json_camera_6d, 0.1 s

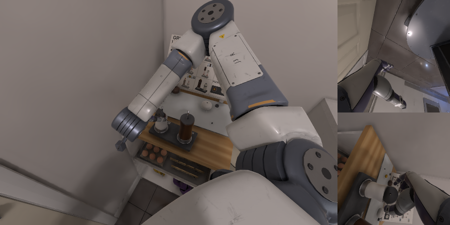R -46 2 571, 63 11 77, -58 -59 56, 45, tips 15 6 125, 15 87 125, 6 44 74, -10 40 66, -22 39 59. L -213 680 501, 57 72 -39, 48 -68 -55, 96, tips 15 12 123, 21 -106 124, 4 -106 125, -13 -107 122, -28 -104 102. Base. Head -37 47. Camera 1413, 0 -68 -73
{"right": {"position": [-0.046, 0.002, 0.571], "rotation": [-0.520, 0.798, 0.304, -0.581, -0.592, 0.558], "gripper": 0.045, "thumb": [0.015, 0.006, 0.125], "index": [0.015, 0.087, 0.125], "middle": [0.006, 0.044, 0.074], "ring": [-0.010, 0.040, 0.066], "little": [-0.022, 0.039, 0.059]}, "left": {"position": [-0.213, 0.680, 0.501], "rotation": [0.667, -0.126, 0.734, 0.481, -0.679, -0.554], "gripper": 0.096, "thumb": [0.015, 0.012, 0.123], "index": [0.021, -0.106, 0.124], "middle": [0.004, -0.106, 0.125], "ring": [-0.013, -0.107, 0.122], "little": [-0.028, -0.104, 0.102]}, "base": [0.000, 0.000, 0.000], "head": [-0.645, 0.820]}

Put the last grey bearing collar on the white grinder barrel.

{"right": {"position": [-0.043, 0.005, 0.577], "rotation": [-0.522, 0.798, 0.303, -0.582, -0.592, 0.558], "gripper": 0.044, "thumb": [0.014, 0.006, 0.124], "index": [0.015, 0.087, 0.125], "middle": [0.006, 0.044, 0.074], "ring": [-0.010, 0.040, 0.066], "little": [-0.021, 0.039, 0.059]}, "left": {"position": [-0.213, 0.680, 0.501], "rotation": [0.667, -0.126, 0.734, 0.481, -0.679, -0.554], "gripper": 0.096, "thumb": [0.015, 0.012, 0.123], "index": [0.021, -0.106, 0.124], "middle": [0.004, -0.106, 0.125], "ring": [-0.013, -0.107, 0.122], "little": [-0.028, -0.104, 0.102]}, "base": [0.000, 0.000, 0.000], "head": [-0.645, 0.820]}
